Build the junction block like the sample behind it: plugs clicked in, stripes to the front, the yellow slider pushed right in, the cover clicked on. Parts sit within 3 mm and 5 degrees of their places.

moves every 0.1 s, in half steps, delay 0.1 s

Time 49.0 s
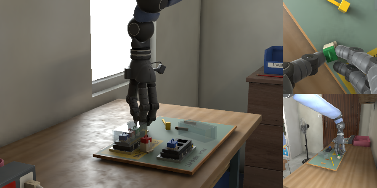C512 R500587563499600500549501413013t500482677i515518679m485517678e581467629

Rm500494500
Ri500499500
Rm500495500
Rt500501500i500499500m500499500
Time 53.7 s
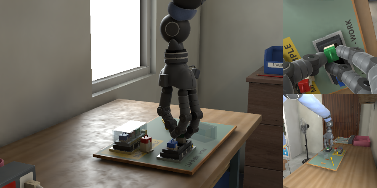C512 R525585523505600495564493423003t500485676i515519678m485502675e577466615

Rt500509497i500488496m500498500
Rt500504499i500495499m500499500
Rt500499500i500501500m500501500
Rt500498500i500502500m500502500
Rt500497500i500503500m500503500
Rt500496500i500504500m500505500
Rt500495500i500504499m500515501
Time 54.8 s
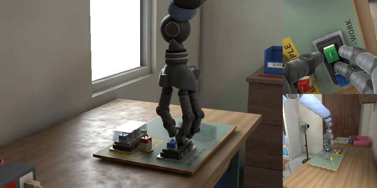C512 R525585523504600495564494423020t500478676i515523678m485519677e577466615

R503492499502490501500
R504484499503478503500
R504478499503470505500
R504476501503466505500t500502500i500498500m500498500
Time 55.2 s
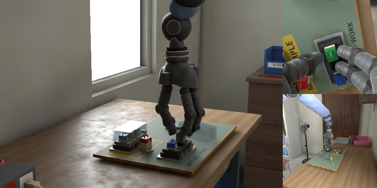C512 R525583523503600497571495430020t500478676i515521678m485521678e577464614

R501476503505458504500t500504500i500496500m500495500
R501482503505452504500t500504500i500496500
R502490501503464503500t500501500i500499500m500499500
Rt500510496i500492497m500493497
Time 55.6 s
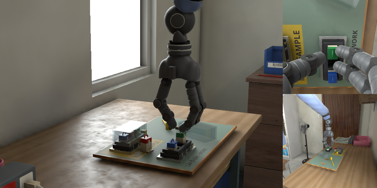C512 R525579524501600500587499451014t500481676i515518678m485517678e579457611

R503500499t500502500i500499500m500498500
R501502498t500509497i500493498m500492498
R501504498t500496502i500502501m500502501
R501506496i500501501m500503501
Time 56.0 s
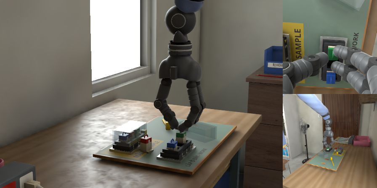C512 R525579524501600500590500457003t500487674i515514677m485512677e580456611

R503506497e499502497
R503508499
R504510499
R505514497
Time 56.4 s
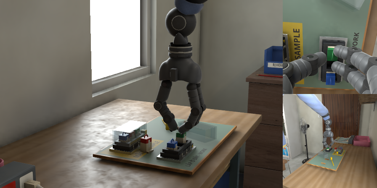C512 R525581524501600500590499457009t500483676i515515678m485514677e580456611

R504518499m500503502
R504522501i500501501
R504524501m500504502
R501528503i500501502m500504503
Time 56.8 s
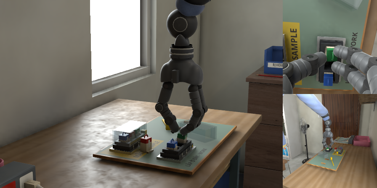C512 R526582524501600500590499457009t500483676i515515677m485514676e579457611

Ri500502502m500505503
Rm500506504
Ri500506503
Ri500506504m500509505
Ri500507504m500510505
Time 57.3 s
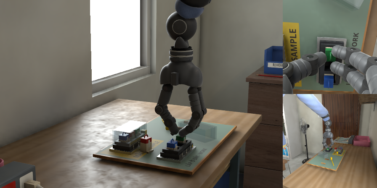C512 R526583524501600499590499457007t500483676i515512676m485512676e579458611

R503514503i500508504m500511505
R501508503i500509504m500511505
R499498502502504501500i500509504m500512505
R496488499502510501500t500497500i500512504m500514505
R490478497501522503500t500489500i500520502m500523503
